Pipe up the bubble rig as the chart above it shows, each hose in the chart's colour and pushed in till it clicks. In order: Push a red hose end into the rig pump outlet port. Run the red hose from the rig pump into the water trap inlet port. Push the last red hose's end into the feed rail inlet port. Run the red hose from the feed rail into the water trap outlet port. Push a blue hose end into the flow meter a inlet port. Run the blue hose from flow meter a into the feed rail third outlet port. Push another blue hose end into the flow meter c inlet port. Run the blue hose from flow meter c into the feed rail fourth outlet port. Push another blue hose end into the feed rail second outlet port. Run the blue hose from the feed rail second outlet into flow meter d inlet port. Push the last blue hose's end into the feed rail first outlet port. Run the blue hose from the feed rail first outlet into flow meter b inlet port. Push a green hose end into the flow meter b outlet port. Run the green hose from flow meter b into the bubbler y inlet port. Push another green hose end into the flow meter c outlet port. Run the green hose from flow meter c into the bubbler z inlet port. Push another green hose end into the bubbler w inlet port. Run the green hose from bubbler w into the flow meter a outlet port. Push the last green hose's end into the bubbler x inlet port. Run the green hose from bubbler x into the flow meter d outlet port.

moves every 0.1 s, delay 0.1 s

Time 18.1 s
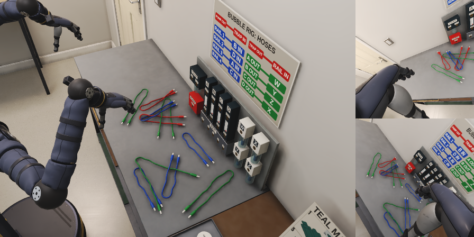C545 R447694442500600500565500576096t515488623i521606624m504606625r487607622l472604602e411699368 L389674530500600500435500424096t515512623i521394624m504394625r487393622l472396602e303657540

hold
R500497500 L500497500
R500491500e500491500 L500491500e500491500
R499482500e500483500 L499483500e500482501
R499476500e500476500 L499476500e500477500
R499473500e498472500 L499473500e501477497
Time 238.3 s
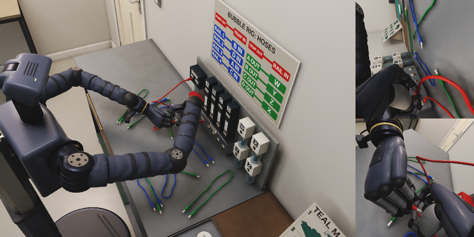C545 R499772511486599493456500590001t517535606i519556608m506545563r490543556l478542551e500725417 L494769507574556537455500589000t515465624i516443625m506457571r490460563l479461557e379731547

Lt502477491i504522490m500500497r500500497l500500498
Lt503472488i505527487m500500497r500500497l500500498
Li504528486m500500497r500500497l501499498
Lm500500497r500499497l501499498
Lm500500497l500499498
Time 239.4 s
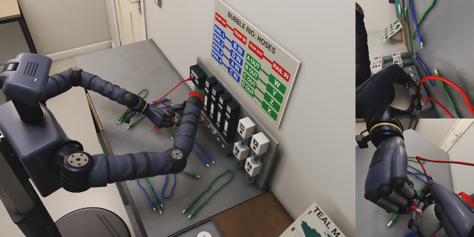C545 R499772511486599493456500590003t517533607i518557608m506545563r490543556l478542551e500725417 L494769507574556537455500589000t515464624i517444625m506455564r490458556l478459551e379731547

Rt500496500i499504500
Rt500495499i499509500m500499505r500498503l501498503
Rt500498499i499509500m500500506r501497504l500499503
Ri499504500m500500506r500498506l500499504
Rm500500505l500499502 Lt505476490i504524488m500500499
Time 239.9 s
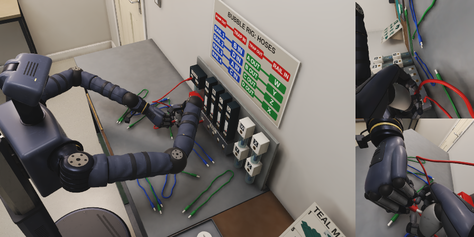C545 R499772511486599493456500590013t517528606i517567608m506545568r490540560l478541554e500725417 L494769507574556537455500589000t514464624i517444625m506455563r490457555l478458550e379731547

Ri500499500m500499505l501498504 Lt505484495i502516494
Ri500499500r500500502 Lt505488496i502513495
R500498500r500500502l501499503
R502493501m500500501r500500502
R504486501r500500502e502490502
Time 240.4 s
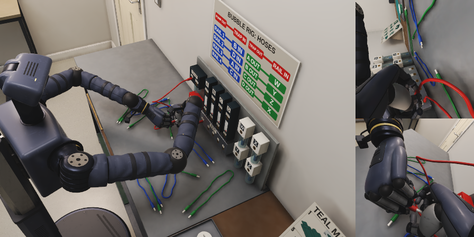C545 R499771511486599493456500590012t517528606i517566608m506544574r490540564l479539558e500725417 L494769507574556537455500589001t516465624i517443626m506455562r490457555l478458550e379731547

R507477499500500499500e503486499
R511473493501500498500e505486493
R516478477503500495500e510488473
R519486461504500491500 L500499500
R521487454506499489500 L501494502500500501500
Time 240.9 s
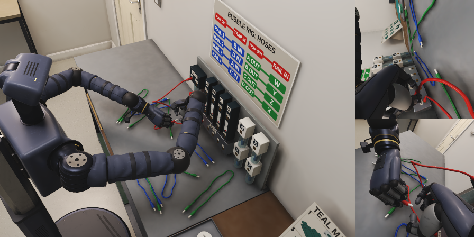C545 R505761505492600496457500590012t517528606i517566608m506544574r490540566l479539559e502719413 L494769508574556537455500589001t516465624i517443626m506455562r490457555l478458550e379731547

R520483458508498489500 L502487506
R518473473510496490500 L504479512499500502500e504468507
R515463490512494491500 L505473517498500504500e506458507
R512456503514492492500 L507465522498500505500t502486496i501515495e505449506
R511454510515492493500 L509461524498501505500t502487496i501513495e504451503
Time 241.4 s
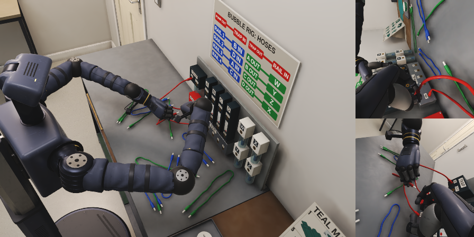C545 R516746491510598515450492586012t517528606i517566608m506544574r490540566l479539559e506715390 L496759513572559536455500589001t516465624i517443626m506455562r490457555l478458550e380719550

R511453512515493494500 L510457525498501505500
R511453513515493494500 L510459525497500505500
R511453514515493495500 L514462525497500505500
R510454514515494496500 L520467525498501504500
R510460512514495497500 L525480521499501503500
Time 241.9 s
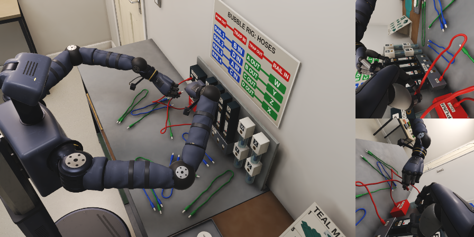C545 R522721499516589543437475574012t517528606i517566608m506544574r490540566l479539559e506711393 L503738527567567533456500590001t516465624i516444626m507455562r490457555l478458550e383703550

R508468509511496498500 L525493516
R506478506508498499500 L520499510
R503486504505499499500e500497503 L513500507
R501493502503499499500e500496500 L506500503e506499495
R500497500
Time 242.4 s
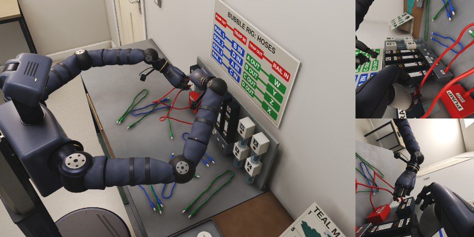C545 R525707503516580558433466566012t517528606i517566608m506544574r490540566l479539559e506709397 L513735534566568532457500590001t516465624i516444626m507455562r490457555l478458550e394705544

L500499500
hold
hold
L500500500499501501500
L501499501498501502500
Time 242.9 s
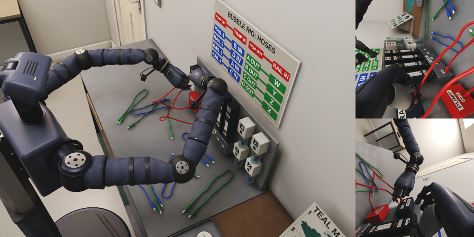C545 R525707503516580558432466565012t517528606i517566608m506544574r490540566l479539559e506709397 L513735534566568532457500590001t516465624i516444626m507455562r490457555l478458550e394704543

L503499502498501505500
L504499502497502506500
L504499501497503507500
L503500501497502506500
L503498501498501504500
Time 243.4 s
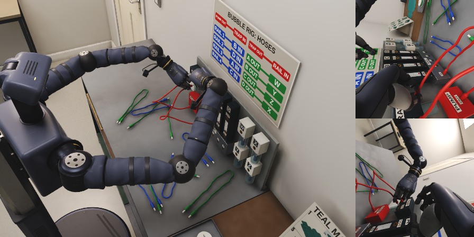C545 R525707503516580558433466565012t517528606i517566608m506544574r490540566l479539559e506709397 L514735534560576526460500592001t516465624i516444626m507455562r490457555l478458550e400704540

L501499501499501503500
hold
hold
hold
L501500500
L502500500
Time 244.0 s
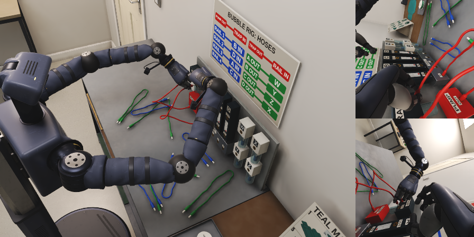C545 R525707503516580558433466565012t517528606i517566608m506544574r490540566l479539559e506709397 L515735535557578524461500592001t516465624i516444626m507455562r490457555l478458550e403703537

L503500500t500487496
L503500501
L503500501
L502500501
L502500502
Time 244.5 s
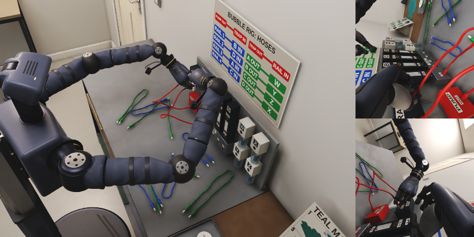C545 R525707503516580558433466565012t517528606i517566608m506544574r490540566l479539559e506709397 L517735535558578524461500592001t515465624i516444626m507455562r490457555l478458550e405703535

L503500502
hold
L502499500
hold
Lt501485495i502515494
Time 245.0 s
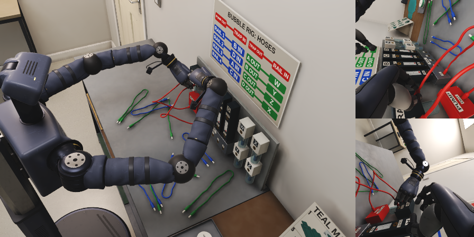C545 R525707503516580558432466565012t517528606i517566608m506544574r490540566l479539559e506709397 L518735535557578524461500592001t516465624i516444626m507455562r490457555l478458550e406703534

L501500501t501483494i503518493
Lt502480492i504520491
Lt502477491i504523490
Lt503472487i506529485
L501499501t503467485i507533482
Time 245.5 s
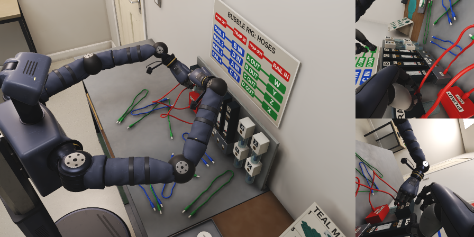C545 R525707503516580558432466565012t517528606i517566608m506544574r490540566l479539559e506709397 L518735535557578524461500592000t516464624i517444626m507455562r490457555l478458550e407703533

L502498502t503467484i506533481
L503498503
L504500503
L505500503
L505501504
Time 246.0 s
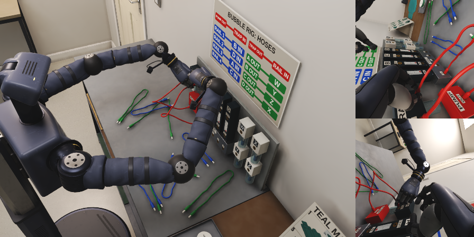C545 R525707503516580558432466565012t517528606i517566608m506544574r490540566l479539559e506709397 L518734536557578524461500592000t517463624i516444626m507455562r490457555l478458550e408703532

L506501505
L505501504
L504500504
hold
hold
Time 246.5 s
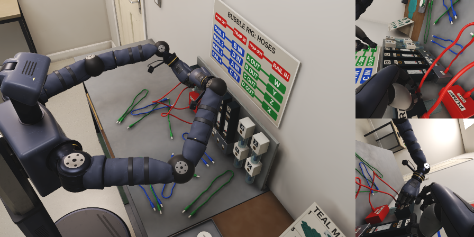C545 R524706503516580558432466565012t517528606i517566608m506544574r490540566l479539559e506709397 L519734536557578524461500592000t517463624i517444626m507455562r490457555l478458550e410703530

hold
L501501502t500475489i504527487
L499501501t500491497i501510497
L499501500t500501500i499499500
L499500499t500502500i499498500
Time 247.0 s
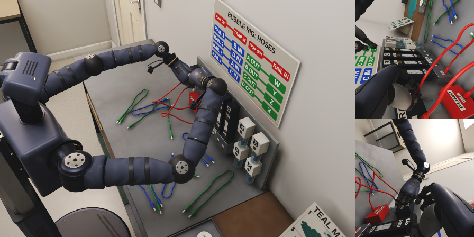C545 R525707503516580558433466565012t517528606i517566608m506544574r490540566l479539559e506709397 L519734536557578524461500592000t517464624i516442626m507455562r490457555l478458550e409703531

Lt501503500i500497500
L499500500t500504500i500497500
L498499499501499498500t499506500i499494499m500501505r500502504l500502503
L496497499502499496500t498504500i499496499m500501504r500501503
L494494499503498494500m500501507r500502506l501502506
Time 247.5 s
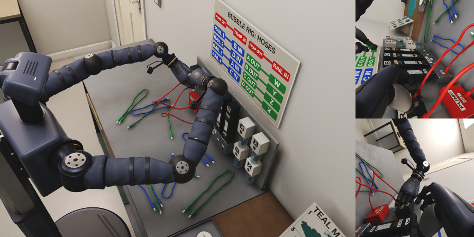C545 R525707503516580558433466565012t517528606i517566608m506544574r490540566l479539559e506709397 L518734536559576526460500592010t516471624i515436625m507456566r490458558l478460553e405703535

L493492498503497492500m500500503r500501504l501501503e477497519
L494493497503497493500m500500502e482497515
L495495498502498495500m500500502r500500502l500500502e488499510
Lr500500502l500500503
L500499500500500499500m500500502r500500502l500500502
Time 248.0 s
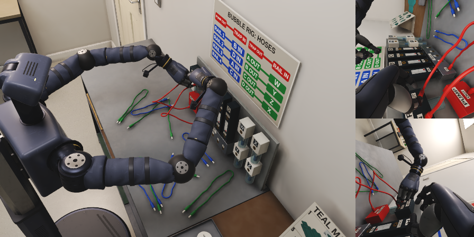C545 R525707503516580558433466565012t517528606i517566608m506544574r490540566l479539559e506709397 L516730535565569532456500590011t515472624i515435625m507456570r490459563l478461557e398703541

Lm500500502r500500502l501500502
Lm500500502r500500502
Li500499500m499500503
L500502500t500492498i501507498m499500501l500500499
L500505500t500498500i500502500m500500501l500501500
L501509500t501490497i501510497m500500499r500500499l500500499
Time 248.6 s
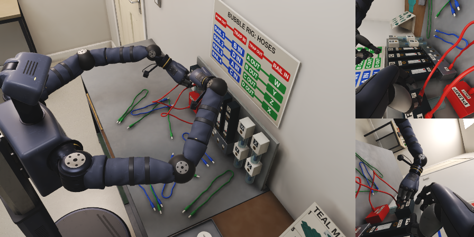C545 R525707503516580558432466565012t517528606i517566608m506544574r490540566l479539559e506709397 L516731535566568532456500590005t515468623i516438624m506457573r490459566l479461559e398703541

L501511500t502480493i503520493m500500497r500500497l500500497
L501509500t500498500i500502500m500500501r500501500l500499500
L501505500t500500501i500499501m500500499r500500499l500500499
Lt499513504i498487504m500500502r500500502l500500502
Lt499515504
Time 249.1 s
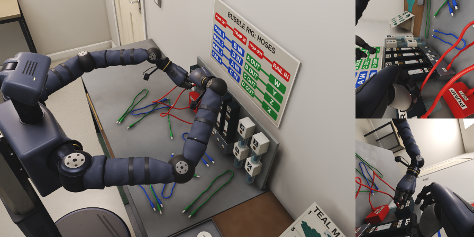C545 R525707503516580558432466565012t517528606i517566608m506544574r490540566l479539559e506709397 L516734535566568532456500590000t515459621i517445623m506456572r490460564l478461558e398705541

L501503501t500516504i499493502
Lt500504501i500499500
Lt500491499i500506499
L499498499t500488499i500507500
L499498499
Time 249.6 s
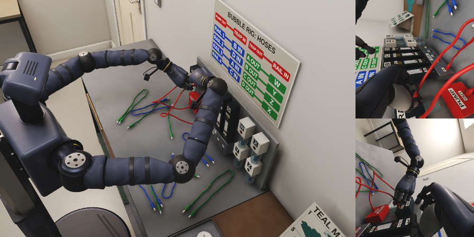C545 R525707503516580558433466565012t517528606i517566608m506544574r490540566l479539559e506709397 L517735535566568532456500590006t515468625i515439626m506457574r490460566l478461560e398706541

Lt501494500i501506500
Lt500500499i501507499
Lt500497499i500504499
Lt501491497i502509497m500500499r500500499l501500499
Lt501487497i502511496m500500497r500500497l501500497
hold
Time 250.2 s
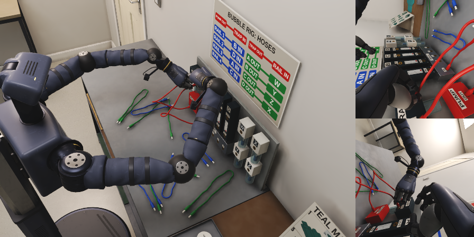C545 R525707503516580558433466565012t517528606i517566608m506544574r490540566l479539559e506709397 L517735535566568532456500590000t515464625i516445626m506457574r490460566l478461559e398705541

Lt500490497i501510497m500500497r500500497l501500497
Lt500491497i501509497m500500497r500500497
L502500501t501485495i502515494m500500497r500500497l500500498
L503500502t502479492i504521491m500500497r500500497l500500498
L503500502t502477491i504523490m500500497l500499498
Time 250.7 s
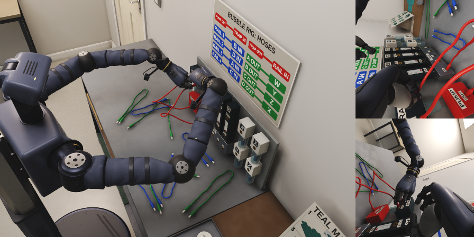C545 R525707503516580558432466565012t517528606i517566608m506544574r490540566l479539559e506709397 L517735535566568532456500590000t515463625i516445626m506456569r490460561l479461555e398705541

L504500503t503473488i505527487m500500497r500499498l500499498
L505500504t503469486i506530484m500500497r500499498l500499498
L505501504t503466483i506534481
Lt504462480i507537478m500499498r499499498l500499499
Lt505459477i508540474l500499499
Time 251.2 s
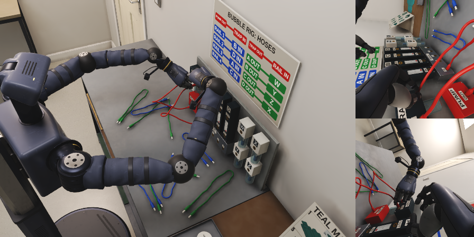C545 R524706503516580558432466565012t517528606i517566608m506544574r490540566l479539559e506709397 L517735535566569531457500590000t516462625i517445626m506456564r491459558l479459552e399706540

Lr500499499
Lr500498499
L506501504
L506500505
L507499506
L509499507
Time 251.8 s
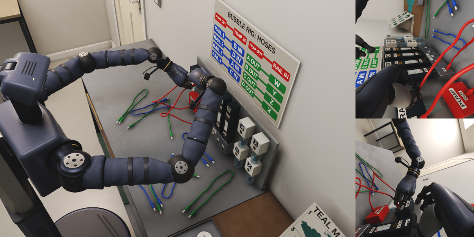C545 R524706503517580558432466565012t517528606i517566608m506544574r490540566l479539559e506709397 L517734535565569531457500590000t516461624i517445626m506455563r490457556l478458551e400706540

L510500508
L511501508t504463480i507537477
L512502509t503468484i506533482r500500501
L512503510t502473488i505528486m500500501r500501501l500500501
L510502509t500478491i503523490m500500502r500501502l501501502
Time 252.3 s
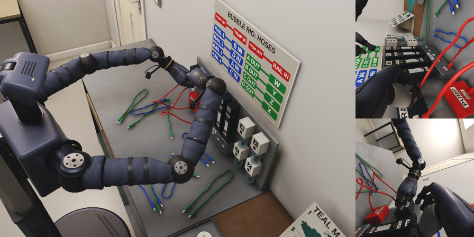C545 R524706503517580558432466565012t517528606i517566608m506544574r490540566l479539559e506709397 L518734536565569531457500590000t517462624i517445626m506455563r490457556l478458551e402706538

Lt499483494i502517493m500501503r500501502
Lt498489497i501512496m500501503r500501503l501501502
Lt498491497i501509497m500501503r500501503l500501503
Lm500500503r500501503
hold
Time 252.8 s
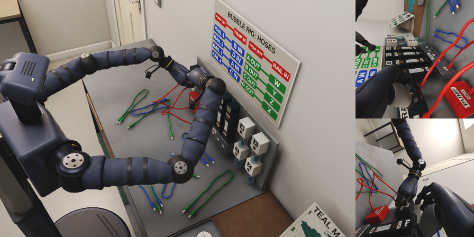C545 R524706503517579558432466565012t517528606i517566608m506544574r490540566l479539559e506709397 L519734536565569531457500590000t519463625i517445626m506457567r490459560l479460555e402706538

Lt497490497m500500502l501500501
L502505503t495495498i501506497m500500502r500500502l501500502
R503502502 L497505499t494504500i500498499m500501503l500500502
L496505498t494509500i499493499m500501503r500501503l500501502
L496503498t496509500i499492499m500500502r500500502l500500502
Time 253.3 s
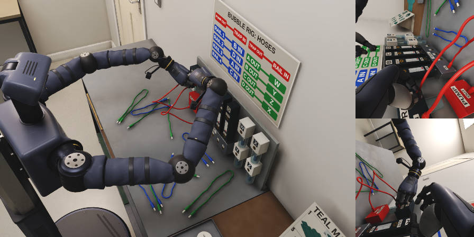C545 R525707503516580558433466566012t517528606i517566608m506544574r490540566l479539559e506709397 L518734536566568532456500590000t518464624i516441626m506457572r490459563l479460557e401705539

Lt498507500i499493500m500499502r500500502
L498498499t500503500i500497500l500500501e498496502
L495492498e495492504
L490484496e488488508
L481478492
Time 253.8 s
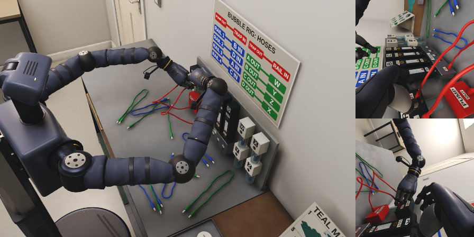C545 R525707503516580558433466565012t517528606i517566608m506544574r490540566l479539559e506709397 L516732535566568532456500590012t515472624i515434625m506456574r490460566l478461559e399704541

L472474487
L464476483
L460479481e464480517
L462487482e466484514
L468493485e472488510
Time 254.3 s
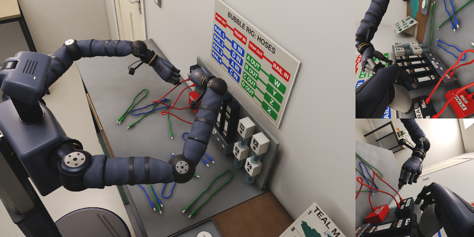C545 R525707503516580558432466565012t517528606i517566608m506544574r490540566l479539559e506709397 L497720526566568532456500590012t515472624i515434625m506456574r490460566l478461559e381693550

L478497489
L486500493
L493501496
hold
hold
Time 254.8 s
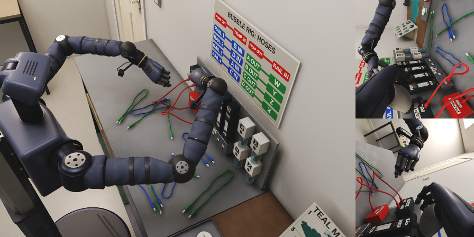C545 R525707503516580558432466565012t517528606i517566608m506544574r490540566l479539559e506709397 L490720523566568532456500590012t515472624i515434625m506456574r490460566l478461559e375691552

hold
R500504497499503501500
R501508494497506501500
R502513491496509501500
R502516489495512502500
R502519487494514504500
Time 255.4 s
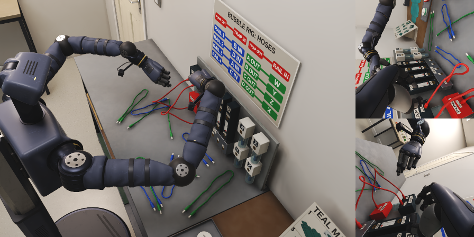C545 R526710501520582554438468572012t517528606i517566608m506544574r490540566l479539559e506709393 L491720523566568532456500590012t515472624i515434625m506456574r490460566l478461559e375691552

R503521486494516504500
R504521486494516504500
R504521486494516505500
R504521486494516505500
R503521486494516505500
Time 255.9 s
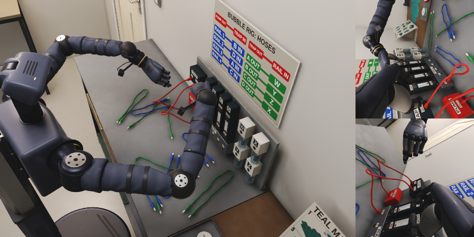C545 R528721493526589538464473589012t517528606i517566608m506544574r490540566l479539559e506710383 L491720523566568532456500590012t515472624i515434625m506456574r490460566l478461559e375691552

R504520486495516506500e498497486
R504521485496516506500
R504520485496516506500
R504521486496516507500
R505521486497516507500
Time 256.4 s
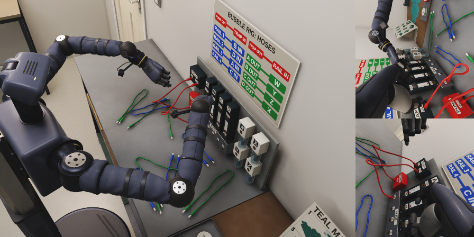C545 R530733485526594521495479598012t517528606i517566608m506544574r490540566l479539559e505710375 L491720523566568532456500590012t515472624i515434625m506456574r490460566l478461559e375691552

R505521486497516507500
R505520486497516507500
R504520485498516507500
R505521485499517507500
R505521485499516507500
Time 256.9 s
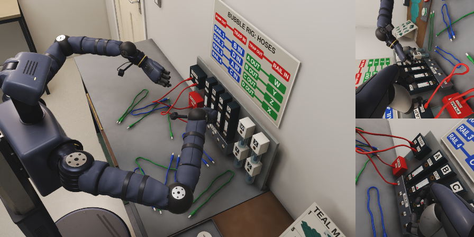C545 R533745476516598509529486595012t517528606i517566608m506544574r490540566l479539559e503712370 L491720523566568532456500590012t515472624i515434625m506456574r490460566l478461559e375691552

R505520485500516507500
R505520485500516507500
R505520486500516507500
R505520485501516507500e497501491
R505520485502516507500
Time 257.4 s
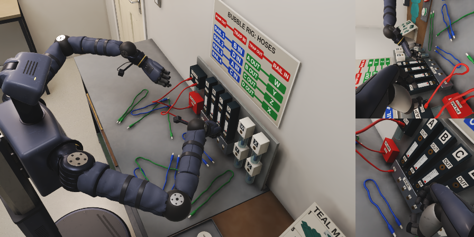C545 R535757468505600506558492581012t517528606i517566608m506544574r490540566l479539559e502714366 L491720523566568532456500590012t515472624i515434625m506456574r490460566l478461559e375691552

R505520485502516507500
R504521485502516507500
R504520485502516507500
R504517487502514505500
R504513489502511504500
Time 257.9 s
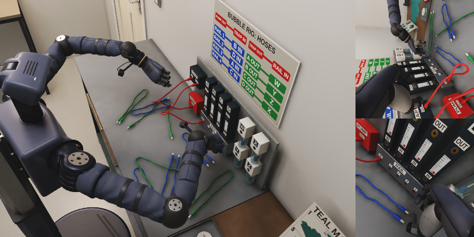C545 R537767461495599510578498563012t517528606i517566608m506544574r490540566l479539559e500716362 L491720523566568532456500590012t515472624i515434625m506456574r490460566l478461559e375691552

R502509492502508503500
R501506495501505502500
R500503498
R500501499500501500500
hold
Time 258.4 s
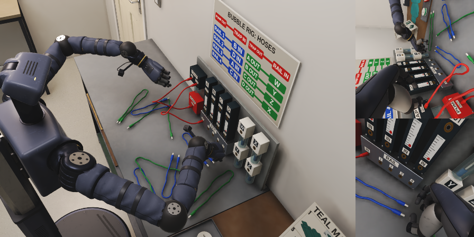C545 R538771457492599513585500552012t517528606i517566608m506544574r490540566l479539559e499717360 L491720523566568532456500590012t515472624i515434625m506456574r490460566l478461559e375691552

hold
R504504503500499500500
R508509505500498500500
R511514506500498500500
R513515506500498500500
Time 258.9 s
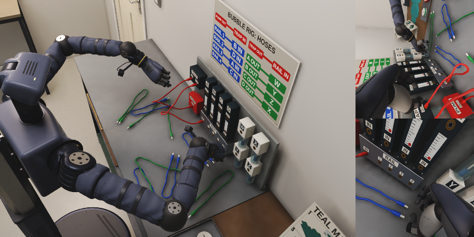C545 R540773458492599513585500553012t517528606i517566608m506544574r490540566l479539559e499718361 L490720523566568532456500590012t515472624i515434625m506456574r490460566l478461559e375691552

R511513505500498500500
R507508503500498500500
R503504502
hold
hold
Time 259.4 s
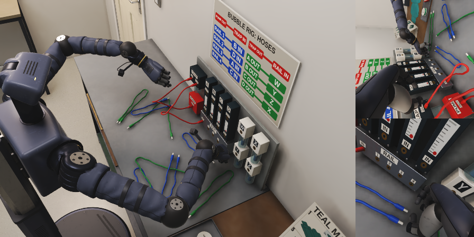C545 R545779460491599513583501555012t517528606i517566608m506544574r490540566l479539559e500721365 L491720523566568532456500590012t515472624i515434625m506456574r490460566l478461559e375691552

hold
R498503502499500501500t500502499i500498499
R496507506498500503500t501507498i501494498m500500498r500501498l500501499
R494512510497500506500t500502499i500498499m499500500r500501500l500501500
R494516512496500507500t501506498i501494498m500500498r500500498l500501499
R496518508496500505500t500498501i500502501m500500501r500500501l500500501
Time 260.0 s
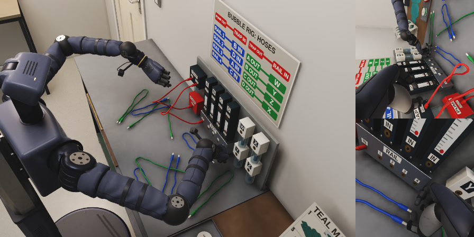C545 R543782463486599510583506555006t518532605i518562606m506544573r490541565l479539559e501722369 L491720523566568532456500590012t515472624i515434625m506456574r490460566l478461559e375691552

R497517504
R499513501
R500508500
R503504502501500499500
R505504504501500498500e501499503
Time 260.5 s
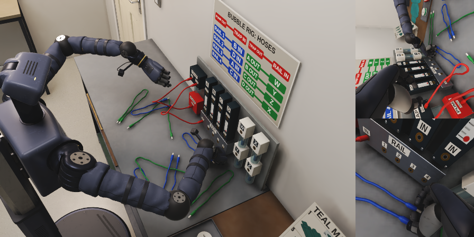C545 R542789465482598507583511555008t518531606i518564607m506543574r490541566l478539559e502725373 L490719523566568532456500590012t515472624i515434625m506456574r490460566l478461559e375691552

R507504505502498497500t500499501
R506504504503497496500t499499501
R504504502503496495500t499499501
R504504501503495495500
R504505501502496496500
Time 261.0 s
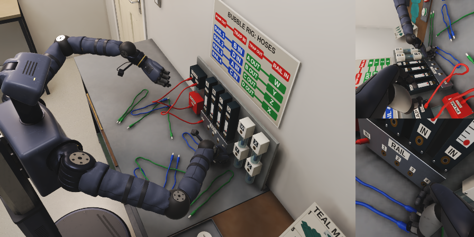C545 R544789467487599510581505558009t518530606i518563607m506543574r490541566l478539559e502725374 L490719523566568532456500590012t515472624i515434625m506456574r490460566l478461559e375692552

R503506501502497498500i499502501 L502501501
Ri499504502
Rt498500501
R502506500500500499500i499505501
hold
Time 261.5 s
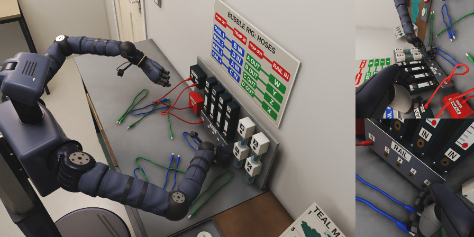C545 R545789468489599512578501562007t518531606i518561608m506543574r490541566l478539559e502725373 L490719523566568532456500590012t515472624i515434625m506456574r490460566l478461559e375692552

R502506500t500498501i499506501
Ri499505500
R503502500t501499500i499505500
R504502501
R506501502
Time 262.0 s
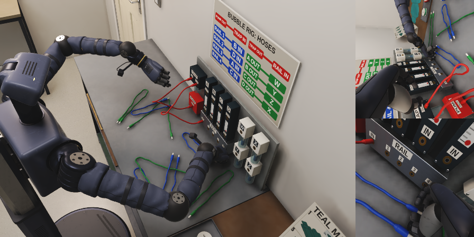C545 R545790467491599512578500562008t517531606i518563608m506543574r490541566l478539559e501726373 L490719523566568532456500590012t515472624i515434625m506456574r490460566l478461559e375692552

R504501501
R501501499
Rt501499501
R503501500t501498501i499505501
R504501501
